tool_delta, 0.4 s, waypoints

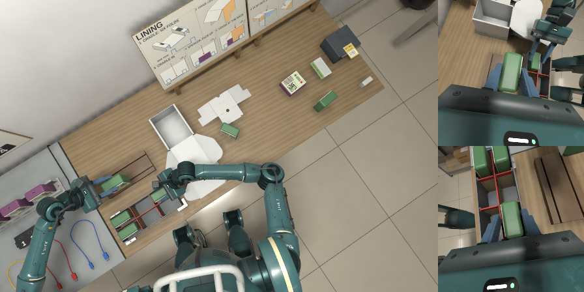R -234 1159 -22, -57 73 -37, -54 0 84, 43. L -382 1032 13, 57 73 37, 54 -1 -84, 37. Base. Camera 1267, 0 99 14, 100 0 0

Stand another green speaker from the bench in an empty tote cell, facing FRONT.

R524501452491500509521 L500500499500500500464 B500500500
